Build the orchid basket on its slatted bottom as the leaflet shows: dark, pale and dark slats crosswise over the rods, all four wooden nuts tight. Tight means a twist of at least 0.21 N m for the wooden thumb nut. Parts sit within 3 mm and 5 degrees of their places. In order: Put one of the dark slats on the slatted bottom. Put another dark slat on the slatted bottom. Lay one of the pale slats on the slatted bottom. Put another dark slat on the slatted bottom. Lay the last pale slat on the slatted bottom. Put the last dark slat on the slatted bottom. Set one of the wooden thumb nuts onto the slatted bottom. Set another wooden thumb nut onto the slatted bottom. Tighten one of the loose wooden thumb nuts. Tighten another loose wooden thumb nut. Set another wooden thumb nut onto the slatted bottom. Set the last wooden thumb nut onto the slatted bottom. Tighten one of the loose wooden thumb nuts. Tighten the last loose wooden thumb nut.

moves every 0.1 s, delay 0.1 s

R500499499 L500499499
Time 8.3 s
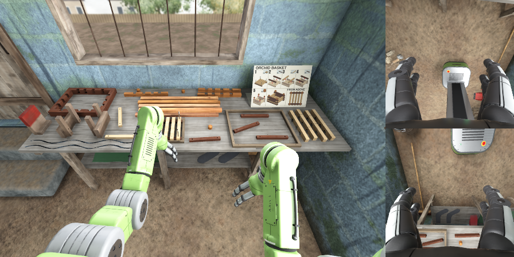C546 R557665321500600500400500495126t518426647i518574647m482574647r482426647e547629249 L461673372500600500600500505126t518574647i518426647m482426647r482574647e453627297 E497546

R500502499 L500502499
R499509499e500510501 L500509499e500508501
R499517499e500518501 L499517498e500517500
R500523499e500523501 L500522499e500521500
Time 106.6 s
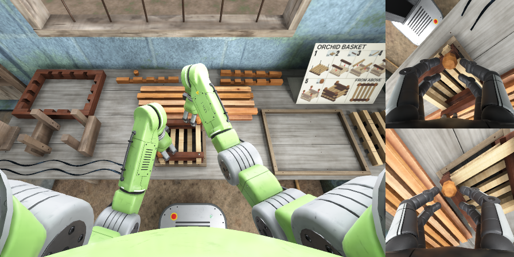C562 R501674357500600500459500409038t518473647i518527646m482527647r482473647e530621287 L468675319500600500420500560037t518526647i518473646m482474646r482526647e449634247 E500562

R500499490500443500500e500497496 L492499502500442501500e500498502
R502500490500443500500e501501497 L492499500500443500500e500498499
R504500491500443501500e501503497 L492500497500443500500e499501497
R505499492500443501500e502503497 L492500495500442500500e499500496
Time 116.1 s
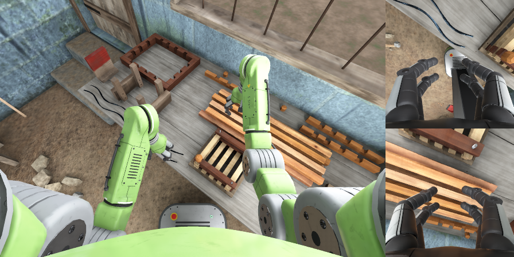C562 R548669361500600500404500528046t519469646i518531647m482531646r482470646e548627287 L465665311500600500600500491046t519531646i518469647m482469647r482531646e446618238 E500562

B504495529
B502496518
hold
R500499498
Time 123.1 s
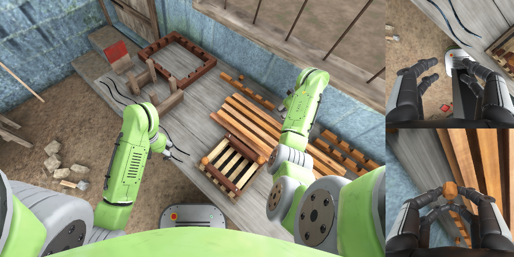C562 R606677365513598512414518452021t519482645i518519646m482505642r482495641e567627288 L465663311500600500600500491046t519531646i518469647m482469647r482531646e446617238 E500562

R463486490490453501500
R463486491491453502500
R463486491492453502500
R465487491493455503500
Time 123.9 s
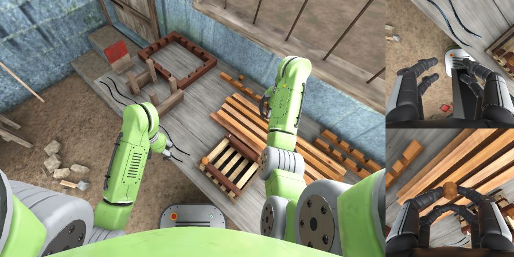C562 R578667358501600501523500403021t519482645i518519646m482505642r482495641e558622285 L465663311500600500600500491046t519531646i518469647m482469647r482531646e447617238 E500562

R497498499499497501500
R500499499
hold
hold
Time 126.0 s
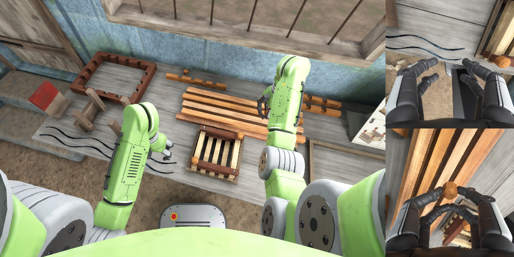C562 R577667358500600500525500403021t519482645i518519646m482505642r482495641e558622287 L465663311500600500600500491046t519531646i518469647m482469647r482531646e448617237 E500562

B507534418
B507534418
B507535418
B506534420
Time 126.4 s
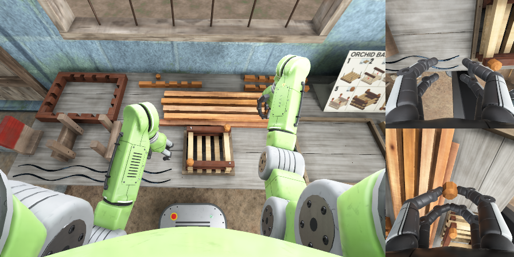C562 R577667358500600500525500403021t519482645i518519646m482505642r482495641e558622287 L465663311500600500600500491046t519531646i518469647m482469647r482531646e448617237 E500562

B506532424
B506530427
B506529430
B505527435
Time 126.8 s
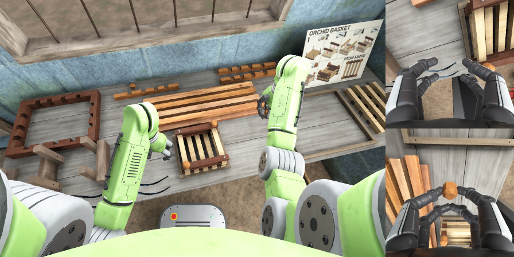C562 R577666358500600500525500403021t519482645i518519646m482505642r482495641e558622287 L465663311500600500600500491046t519531646i518469647m482469647r482531646e448617237 E500562

B504525441
B504523447
B503520453
B503517459
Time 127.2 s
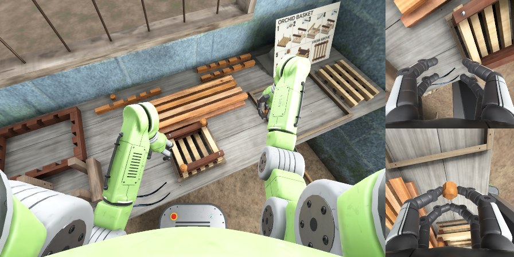C562 R577667358500600500525500403021t519482645i518519646m482505642r482495641e558622286 L465663311500600500600500491046t519531646i518469647m482469647r482531646e448617237 E500562

B502514467
B502511474
B501508482
B500504490
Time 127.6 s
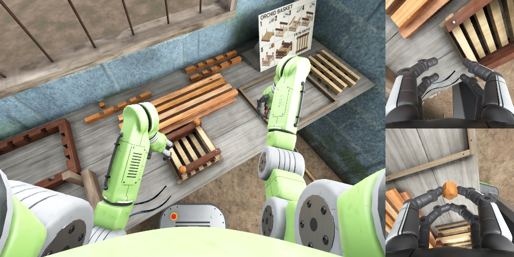C562 R577666358500600500525500403021t519482645i518519646m482505642r482495641e558622286 L465663311500600500600500491046t519531646i518469647m482469647r482531646e447617238 E500562

hold
hold
hold
hold
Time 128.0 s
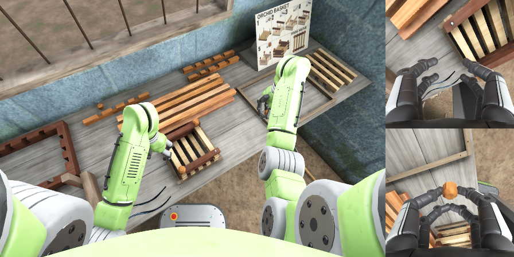C562 R577666358500600500525500403021t519482645i518519646m482505642r482495641e558622285 L465663311500600500600500491046t519531646i518469647m482469647r482531646e446617238 E500562

hold
hold
hold
hold
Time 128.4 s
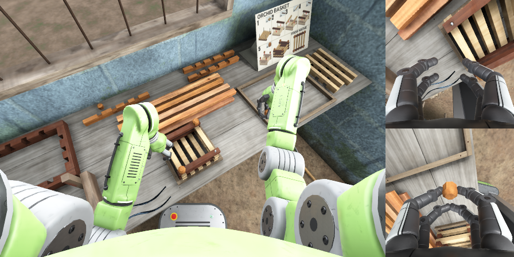C562 R577667358500600500525500403021t519482645i518519646m482505642r482495641e558622285 L465663311500600500600500491046t519531646i518469647m482469647r482531646e446617238 E500562

R490499491500490500500 L491502507500488500500
R479499483500479500500 L480505516500475500500
R467500475500468500500 L470507525500464500500
R459499468500460500500 L463508530501455500500
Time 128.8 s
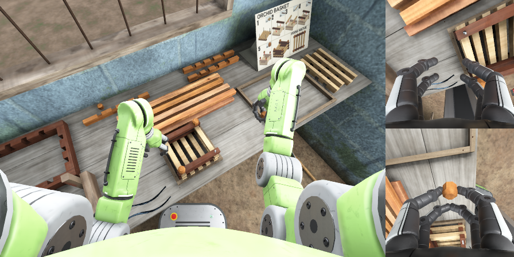C562 R571666353500600500546500411021t519482645i518519646m482505642r482495641e555622281 L459665316500600499599500516046t519531646i518469647m482469647r482531646e447619241 E500562

R456499465500456500500 L460508533501451501500
R455500465499455500500 L460507533501451501500
R456500465499455500500 L461504533501451501500
R457500466499455501500 L462502533501450501500
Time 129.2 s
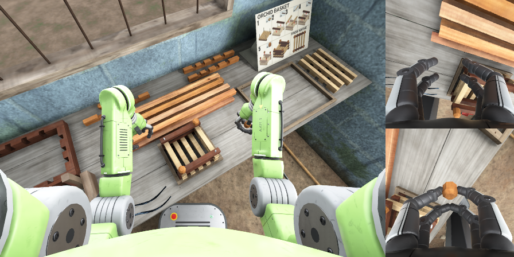C562 R552666339501600501591499458021t519482645i518519646m482505642r482495641e549623266 L442669331500600499563500578046t519531646i518469647m482469647r482531646e448623255 E500562

R459500468499458501500 L462500534501450501500
R463501471499462501500 L461499534501451501500
R473501478499471501500 L461499533501451501500
R482500485499481501500 L461499533501450501500
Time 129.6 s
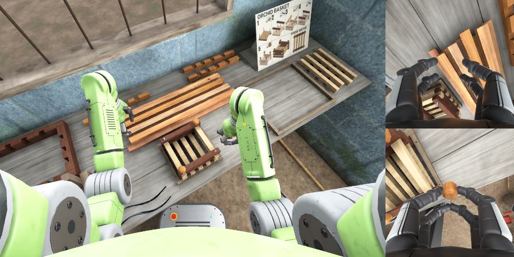C562 R535666326501600501598499517021t519482645i518519646m482505642r482495641e547622252 L425669346500600499492501600046t519531646i518469647m482469647r482531646e443625272 E500562

R491500492499491501500 L462499534501451501500
R497500497 L462499534501451501500
Rt500525488i500462479m500479487 L462499533502451501500
L462501533504451502500
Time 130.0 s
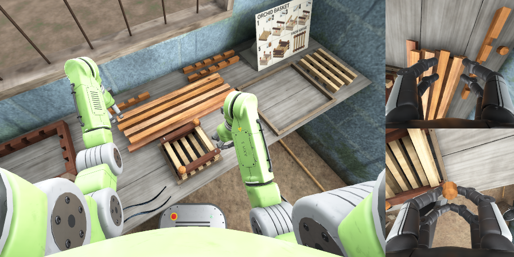C562 R532666323500600500596500529021t519482645i518519646m482505642r482495641e547621249 L408669361500600499426501568046t519531646i518469647m482469647r482531646e435622288 E500562

L463505532508451504500
L464510530513452507500
L466514529519455508500
L468518528523456508500
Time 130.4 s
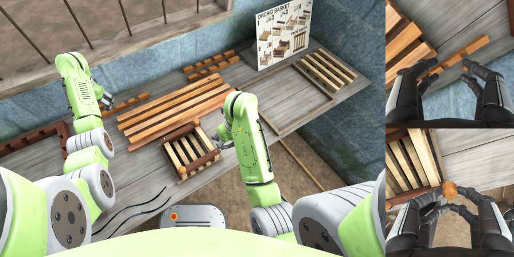C562 R532666323500600500596500529021t519482645i518519646m482505642r482495641e547621249 L391673375491599510400491501046t519531646i518469647m482469647r482531646e427620298 E500562

L471519527525459507500
L474517525526464505500
L480514519522473503500
L487509513515483501500
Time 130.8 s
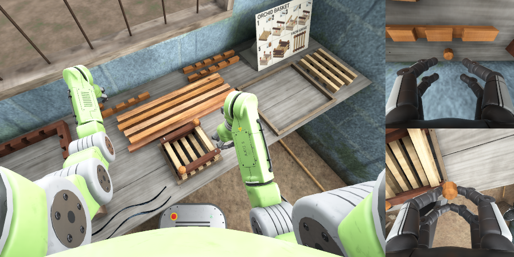C562 R532666323500600500596500529021t519482645i518519646m482505642r482495641e547621249 L378681387472591532418494443046t519531646i518469647m482469647r482531646e427623297 E500562

L495503506509491501500
L500500501
hold
hold
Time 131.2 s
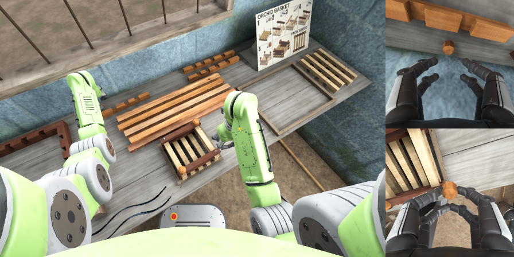C562 R532666323500600500596500529021t519482645i518519646m482505642r482495641e547621249 L375683390467587537425500434046t519531646i518469647m482469647r482531646e427625296 E500562

hold
hold
R502500499
L502499500
hold
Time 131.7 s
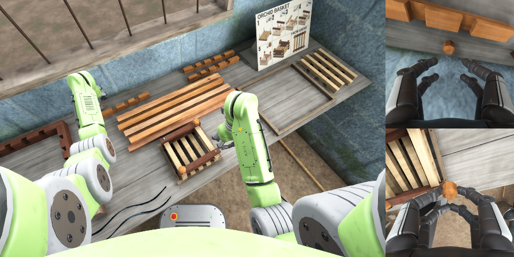C562 R532667323500600500596500529021t519482645i518519646m482505642r482495641e547621249 L375683391467587537425500434046t519531646i518469647m482469647r482531646e427625296 E500562

L501498499
hold
hold
Re500504502 L498506502500497500500e498503506
L496514505500494500500
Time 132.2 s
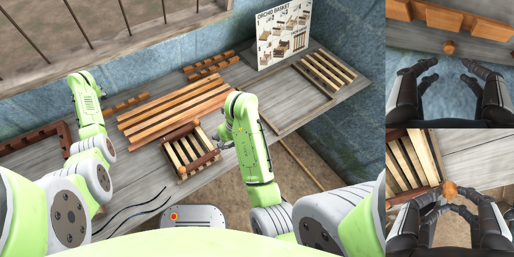C562 R532666323500600500596500529021t519482645i518519646m482505642r482495641e547621249 L375683391467587537426500433046t519531646i518469647m482469647r482531646e427625296 E500562

L498521504500495500500
L500521502
L501520498500499500500
L501513498
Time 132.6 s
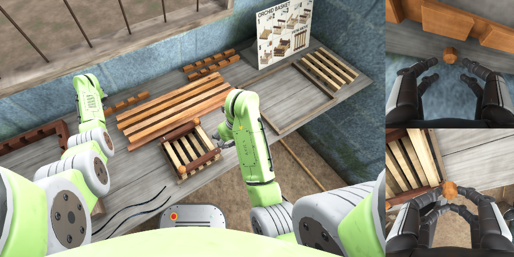C562 R532665323500600500596500529021t519482645i518519646m482505642r482495641e547620249 L374690392465587535430500429046t519531646i518469647m482469647r482531646e426622300 E500562

L501506498
L501501499
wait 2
Lt500498500i500503500m500503500r500498500
Lt500492500i500508500m500509500r500492500
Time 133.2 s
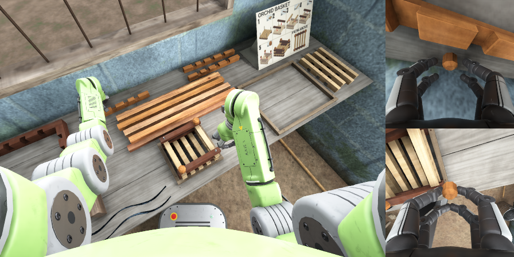C562 R532665323500600500596500529021t519482645i518519646m482505642r482495641e547620249 L374693392464587535430500429046t519531646i518469647m482469647r482531646e426621301 E500562

Lt500489500i500512500m500512500r500488500
Lt500489500i500512500m500512500r500488500
Lt500497500i500502499m500502499r500498499
Lt500493498i500512496m500511496r500490497
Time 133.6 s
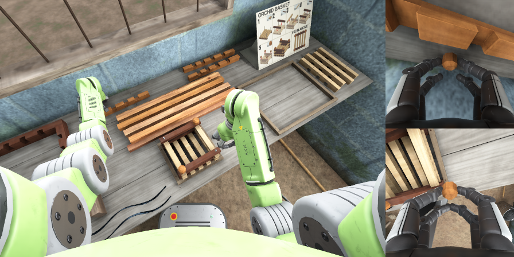C562 R532665323500600500596500529021t519482645i518519646m482505642r482495641e547620249 L374693392464587535430500429025t519521647i518479647m482481647r482519646e426621301 E500562

Lt500483492i500526488m500524488r500477489
Lt500474487i500537480m500534481r500466481
Li500535481m500524486r500476486
Lt500474488i500537481m500521489r500478489
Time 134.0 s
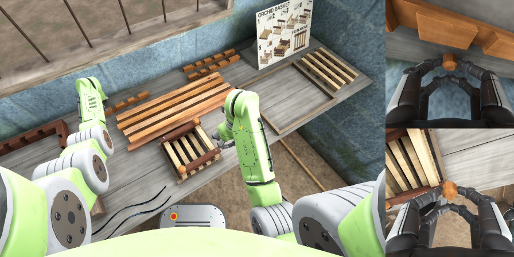C562 R532665323500600500596500529021t519482645i518519646m482505642r482495641e547620249 L374693392464587535430500429022t519519645i518481645m482495640r482506641e426621301 E500562

Lr500479488
Lm500521488
hold
R500499498500499500500 L502496498
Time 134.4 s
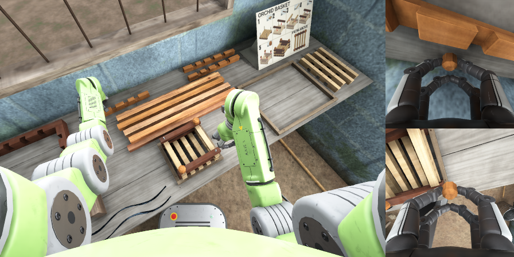C562 R532665323500600500596500529021t519482645i518519646m482505642r482495641e547620249 L374693392464587535430500429021t519518645i518481646m482496641r482506641e426621301 E500562

R498493491499494499500 L506485495500498498500
R495488483496489497500 L514473489499495495500
R491496477488485493500 L528468479496490490500
R490508476482483489500 L541469469494485485500
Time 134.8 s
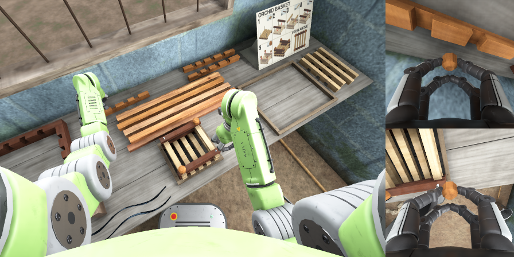C562 R530662316506599492590498543021t519482645i518519646m482505642r482495641e547615249 L380684387469590530436504423021t519518645i518481646m482496641r482506641e429625297 E500562

R492512482483486490500 L548473466493483483500
R495512490487492493500 L550476465491481483500
R498508495 L550477464490480484500
L550479464489480485500
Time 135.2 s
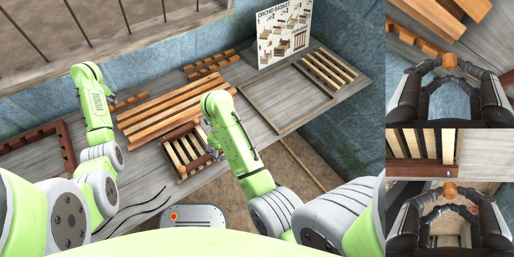C562 R527667311519595475583498556021t519482645i518519646m482505642r482495641e544609255 L399675374483597516457508410021t519518645i518481646m482496641r482506641e433628292 E500562

R501500498500500500500 L552481462490480490500
L553485462490479497500
R501499499 L555491462492479504500
L557495462493479510500
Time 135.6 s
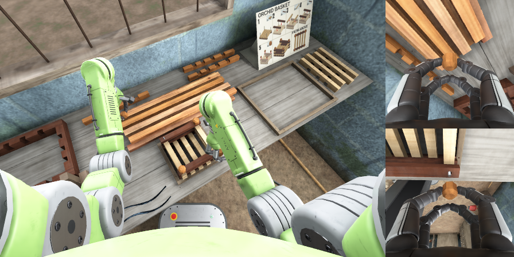C562 R527667311520595474583498556021t519482645i518519646m482505642r482495641e544609255 L424667355489599499491498400021t519518645i518481646m482496641r482506641e443630283 E500562

L556497461495479514500
L556499461496479516500
L554500462498480517500
L549499464499482517500
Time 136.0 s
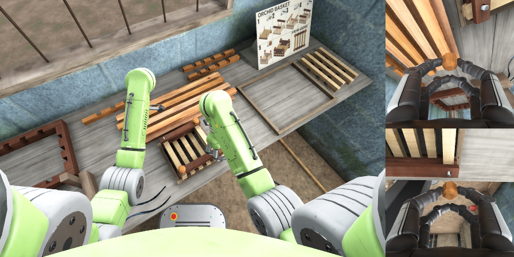C562 R527667311520595474583498556021t519482645i518519646m482505642r482495641e544609255 L445666340471595489519495402021t519518645i518481646m482496641r482506641e451626274 E500562

L538499472499486513500
L525500481500491509500
L513501490500495504500
L504500496
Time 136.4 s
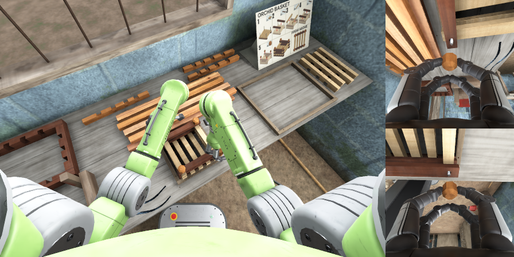C562 R527667311520595474583498556021t519482645i518519646m482505642r482495641e544609256 L459666330456588483536500407021t519518645i518481646m482496641r482506641e457616269 E500562

hold
hold
hold
hold
L499500499
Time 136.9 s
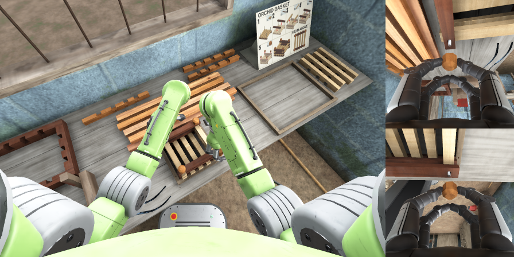C562 R527667311520595474583498556021t519482645i518519646m482505642r482495641e544609256 L459666329457588482537500407021t519518645i518481646m482496641r482506641e458615269 E500562

hold
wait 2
R497499504 L506500501
R494499508 L511501503500500501500e505495507
R493500510i501462479 L509500503e505495506
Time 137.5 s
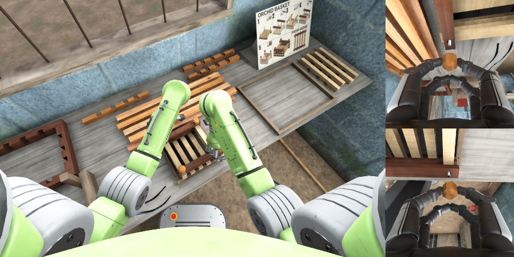C562 R527667312520595474583498556021t519482645i518519646m482505642r482495641e543609257 L460666330457588482537500407021t519518645i518481646m482496641r482506641e458615269 E500562

R493501509i501462479 L505500502e502499503
R496500504i501462479 Le501501501
R499499500500500500500i501462479
R500499498i501462479 L500499498
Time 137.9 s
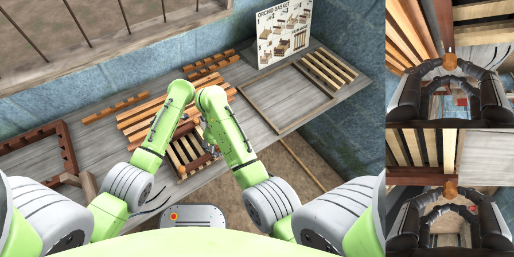C562 R524667315520595474583498556021t519482645i518519646m482505642r482495641e541609260 L462667330456588482537500407021t519518645i518481646m482496641r482506641e459614271 E500562

Ri501462479
Ri501462479
Ri501462479
Ri501462479
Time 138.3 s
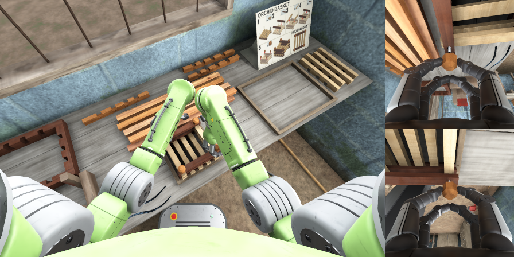C562 R524667315520594474583498556021t519482645i518519646m482505642r482495641e542609261 L462667331456588482537500407021t519518645i518481646m482496641r482506641e459614271 E500562

Ri501462479
Ri501462479
Ri501462479 L500499499
Ri501462479
Ri501462479
R499500499500503500500i501462479
R499500499500508500500i501462479
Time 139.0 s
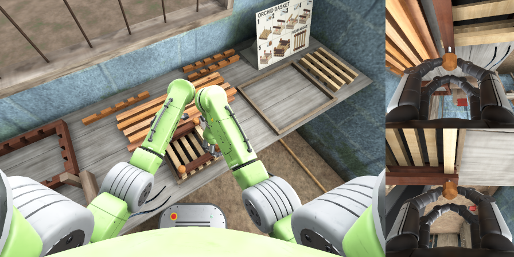C562 R524667315520595474583498556021t519482645i518519646m482505642r482495641e542609261 L462667331456588482537500407021t519518645i518481646m482496641r482506641e459614271 E500562

R499500499500513500500i501462479 L500500500
R499499498500517500500i501462479
R499499498500518500500i501462479 L502499500
R498499499500518500500i501462479 L503499500501500500500
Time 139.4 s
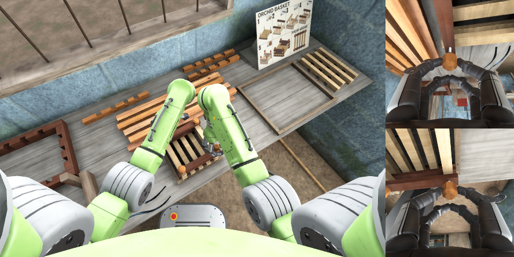C562 R524667315515594470592498540021t519482645i518519646m482505642r482495641e542610261 L463667331456588482537500407021t519518645i518481646m482496641r482506641e459614271 E500562

R498499499500517500500i501462479 L503500500
R498500499500515500500i501462479 L503500501
R499500499500511500500i501462479
R499500499i501462479 L501499500
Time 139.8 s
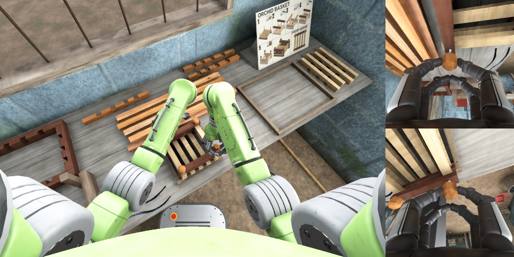C562 R522667315507594468599498515021t519482645i518519646m482505642r482495641e542611262 L464667332456588483537501407021t519518645i518481646m482496641r482506641e460614272 E500562

R499501498i502462479 L501501499
R500503498i502462479 L501502499
R500504499i502462479e500501500 L500504499
R500505500i502462479 L500505499
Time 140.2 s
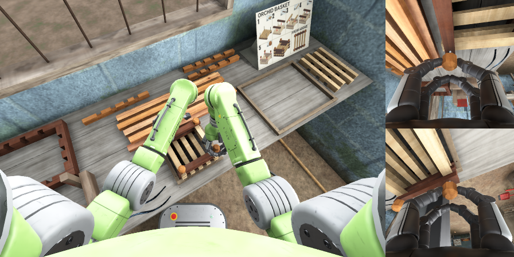C562 R522668315505594467599498511021t519482645i518519646m482505642r482495641e542612262 L464668332456588483537500407021t519518645i518481646m482496641r482506641e460615272 E500562

R500506499i502462479 L500506499
R500506499i502462479 L500507499
R500505499i502462479 L500505500
Ri502462479
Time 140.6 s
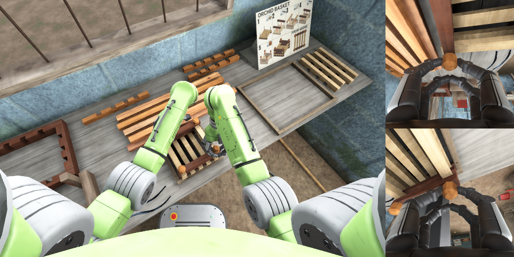C562 R522671315505594467599498511021t519482645i518519646m482505642r482495641e542613262 L464670332456588483537500407021t519518645i518481646m482496641r482506641e460617272 E500562

Ri502462479
Ri502462479
Ri502462479
Rt500513495i501479492m500489494r500511494 L500500499t500487495i500520492m500511494r500488494
R500499500t500501500i500499500m500499500r500501500 Lt500499500i500501500m500501500r500499500
Rt500499500i500501500m500501500r500499500 L500499499t500501500i500499500m500499500r500501500
R500499499t500499500i500501500m500501500r500499500 Lt500501500i500499500m500499500r500501500
R500499498504500500500t500499500i500501500m500501500r500499500 L499499499501500497500t500501500i500499500m500499500r500501500
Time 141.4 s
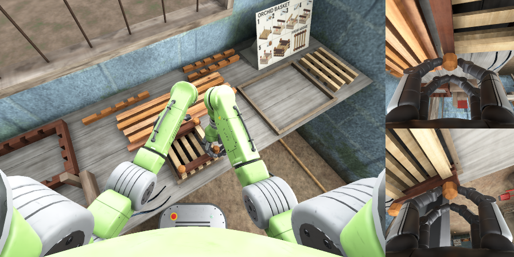C562 R522671315505594467599498511025t519480646i518521647m482507642r482494642e542614262 L464670332456588483537501407025t518520646i518480646m482494642r482507642e460617272 E500562

R500499497510500501500t500498500i500502500m500502500r500498500e506508482 L498499498504500491500t500502500i500498500m500498500r500502500e497502497
R500500496514500502500t500493500i500506499m500513502r500487502 L497499498506500486500t500507500i500494500m500487502r500512502
R500500496515500503500t500492500m500515503r500485503e510513471 L496500497507500484500t500508500i500495500m500484504r500514503e492507490
R500500496515500503500t500496500i500503500m500514503r500486503 L496500497507500484500t500505500m500485503r500513503
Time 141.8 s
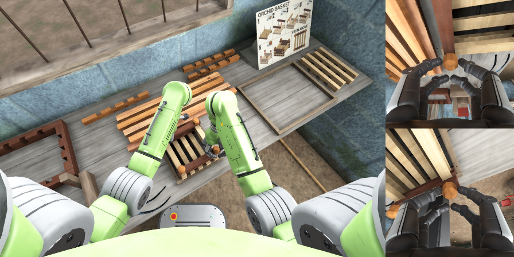C562 R522671314504598480599498511031t519477646i518524647m482511643r482489642e545617254 L464671332467594487537500407031t518524646i518477646m482490642r482512643e457619268 E500562

R500501497514500502500t500500501r500491502 L497501498507500484500t500499500m500491502r500509502
R501501498510500502500m500505502r500495502 L497501499506500484500m500495501
R501500499t500501500m500503501r500497501 L497501499505500486500m500497501r500503501
L498500499504500490500
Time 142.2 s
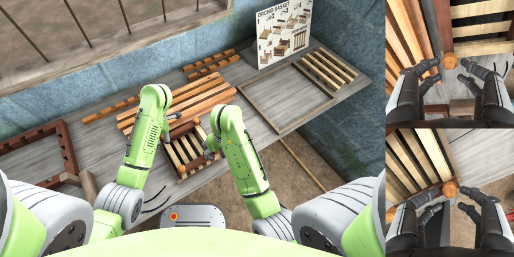C562 R522671315500600499599500511038t519473647i518527646m482525646r482475646e549622244 L463671332491600496537500407038t518527646i518474646m482475646r482525646e452624261 E500562

Le498514496
Re500499501 L500500499501500499500e500510501
hold
hold
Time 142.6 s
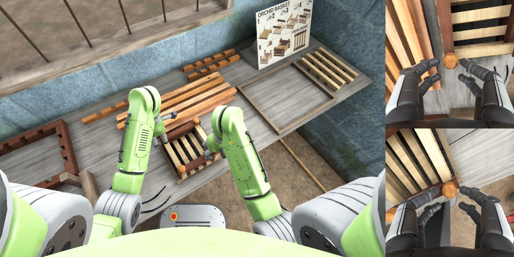C562 R523671314500600500599500511038t519473646i518527646m482526647r482474646e549622243 L463671332500600500537500407037t518527646i518474646m482474646r482526647e451628258 E500562

hold
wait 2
L500499498
hold
hold
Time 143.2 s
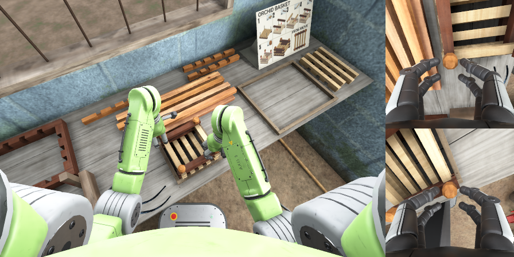C562 R523671314500600500599500511038t519473646i518527646m482527647r482474646e549621243 L463671332500600500537500407037t518527646i518474646m482474646r482526647e451628258 E500562

hold
Rt500505500i500495500m500495500r500504500 Lt500496500i500505500m500504500r500495500
hold
Rt500505500i500495500m500495500r500504500 Lt500496500i500505500m500505500r500495500
Rt500504500i500495500m500495500r500504500 Lt500496500i500505500m500504500r500495500
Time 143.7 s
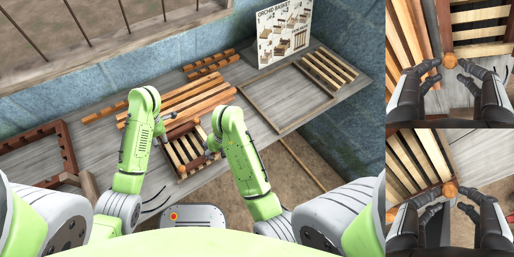C562 R523671314500600500599500511029t519478646i518523646m482523647r482477646e549621243 L463671331500600500537500407030t518523646i518477647m482477646r482522647e451628258 E500562

Rt500504500i500499500m500495500r500504500 Lt500496500i500502500m500504500r500496500
Rt500499500m500497500r500504500 Lt500499500m500501500r500499500
Rt500509496i500486495m500488495r500512496 Lt500491496i500516494m500514495r500486494
R500500499t500518493i500473489m500477489r500523490 Lt500481492i500529487m500525488r500474488
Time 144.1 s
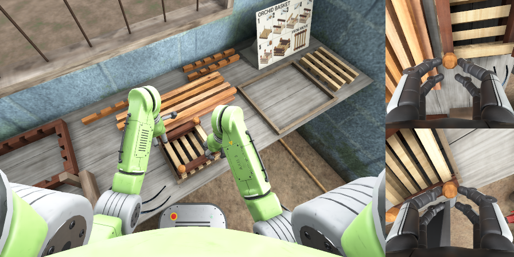C562 R523671314500600500599500511028t519479647i518522647m482517646r482482646e549621243 L463670332500600500537500407027t518521647i518478647m482481646r482518646e451628258 E500562

R499500499501507500500t500521491i500469486m500475487r500525488 L499500500500507500500t500478490i500533484m500527486r500473486
R497499499501519500500t500519492i500472488m500486493r500514493 L499499502500519500500t500480492i500530486m500515493r500485493
R495498500500533500500t500518493i500474489m500490496r500510496 L499499504500533500500i500529487r500488494
R493498501500545500500t500517494i500477491m500492497r500507497 L500499506500546500500t500482493i500527488m500511495r500489495
